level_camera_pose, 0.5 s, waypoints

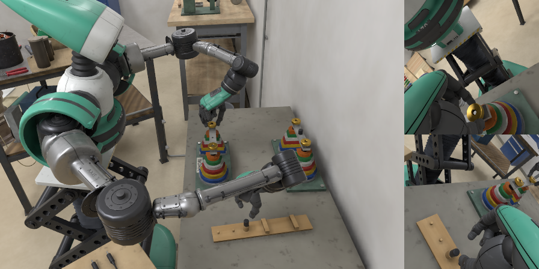R 84 626 579, 0 100 0, -58 0 81, 15, tips 15 26 124, 15 68 125, 6 43 74, -10 40 66, -21 39 59. L 5 570 911, 0 100 -1, 100 1 8, 13, tips 16 -28 124, 15 -66 125, 6 -45 63, -11 -43 56, -22 -42 51. Base. Camera 1531, -3 56 83, 100 5 0
R521657395500600500442500581015t500500500i500500500m500500500r500500500l500500500 L501642478500600499600501508013t500500500i500500500m500500500r500500500l500500500 B500500500

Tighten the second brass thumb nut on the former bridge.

R521657395500600500442500581016t500500501r500500499 L501643478499600500588501452015t500501500i500497500
